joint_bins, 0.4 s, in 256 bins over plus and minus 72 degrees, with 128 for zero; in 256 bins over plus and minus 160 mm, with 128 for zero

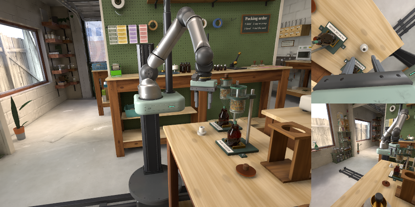R joints -80 34 -62 121 41 49 34, 404 207 150, 0 1 -100, -66 -76 0, 50. Torso joints 530. Base. Camera 1150 -116 394, -95 13 -27, 14 99 -5

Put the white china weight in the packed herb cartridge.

139 139 144 132 145 115 113 115 128 128 128 128
